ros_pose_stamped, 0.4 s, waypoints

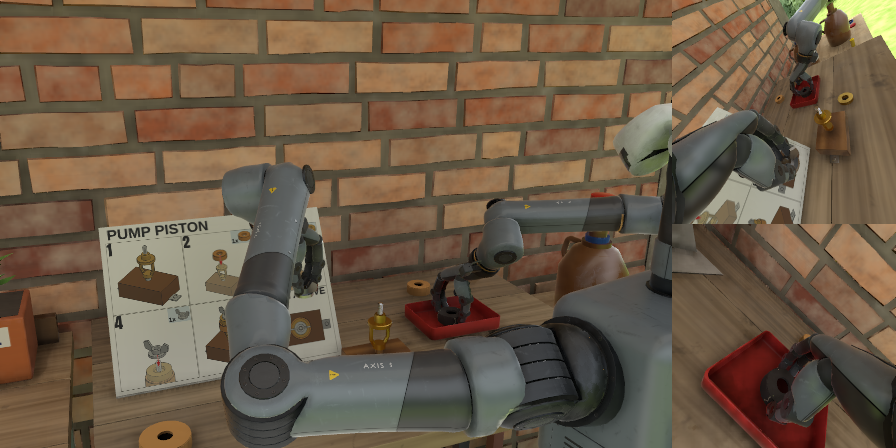R 589 -122 848, 5 0 -100, 100 1 5, 49, tips 17 14 124, 26 79 125, 6 79 124, -14 43 56. L 536 266 1011, 2 -5 -100, -47 88 -5, 12, tips 17 -33 124, 25 -61 124, 6 -61 124, -14 -43 56. Camera -346 724 1425, 82 -49 -29, -51 -86 1
right_pose: {position: {x: 0.5886, y: -0.1221, z: 0.8481}, orientation: {x: 0.703, y: 0.711, z: 0.018, w: 0.018}}
right_gripper: {position: 0.0488}
right_thumb: {thumb_x: 0.0168, thumb_y: 0.0140, thumb_z: 0.1236}
right_index: {index_x: 0.0265, index_y: 0.0792, index_z: 0.1245}
right_middle: {middle_x: 0.0056, middle_y: 0.0795, middle_z: 0.1242}
right_ring: {ring_x: -0.0136, ring_y: 0.0429, ring_z: 0.0560}
left_pose: {position: {x: 0.5359, y: 0.2664, z: 1.0109}, orientation: {x: -0.241, y: 0.970, z: -0.024, w: 0.003}}
left_gripper: {position: 0.0119}
left_thumb: {thumb_x: 0.0170, thumb_y: -0.0327, thumb_z: 0.1238}
left_index: {index_x: 0.0248, index_y: -0.0613, index_z: 0.1244}
left_middle: {middle_x: 0.0056, middle_y: -0.0609, middle_z: 0.1240}
left_ring: {ring_x: -0.0136, ring_y: -0.0431, ring_z: 0.0562}

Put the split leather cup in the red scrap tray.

right_pose: {position: {x: 0.5879, y: -0.1220, z: 0.8458}, orientation: {x: 0.703, y: 0.711, z: 0.019, w: 0.018}}
right_gripper: {position: 0.0353}
right_thumb: {thumb_x: 0.0168, thumb_y: 0.0130, thumb_z: 0.1236}
right_index: {index_x: 0.0265, index_y: 0.0782, index_z: 0.1245}
right_middle: {middle_x: 0.0056, middle_y: 0.0785, middle_z: 0.1242}
right_ring: {ring_x: -0.0134, ring_y: 0.0425, ring_z: 0.0564}
left_pose: {position: {x: 0.5358, y: 0.2665, z: 1.0111}, orientation: {x: -0.241, y: 0.970, z: -0.025, w: 0.003}}
left_gripper: {position: 0.0000}
left_thumb: {thumb_x: 0.0177, thumb_y: -0.0420, thumb_z: 0.1209}
left_index: {index_x: 0.0239, index_y: -0.0556, index_z: 0.1227}
left_middle: {middle_x: 0.0056, middle_y: -0.0566, middle_z: 0.1224}
left_ring: {ring_x: -0.0135, ring_y: -0.0431, ring_z: 0.0562}
